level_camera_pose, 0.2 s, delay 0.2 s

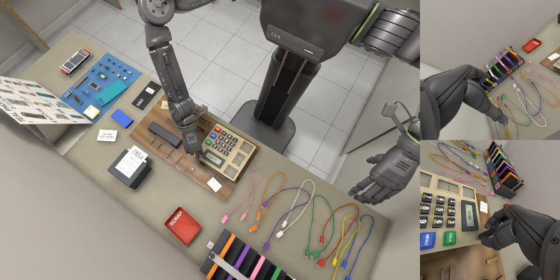R -73 822 278, 1 100 1, 28 1 -96, 18, tips 12 24 104, 20 54 105, 5 55 105, -8 34 55, -18 33 50. L 347 531 106, 0 100 0, 58 0 81, 81, tips 13 10 103, 18 -89 104, 3 -90 105, -11 -90 102, -24 -88 86. Base. Camera 1738, -3 93 36, 100 3 0
R482706319501600501528501404018t500500500i500500500m500500500r500500500l500500500 L587633276500600500558500581081t500500500i500500500m500500500r500500500l500500500 B500500500

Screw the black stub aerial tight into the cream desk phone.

R481705319500600500552500415017i500499500
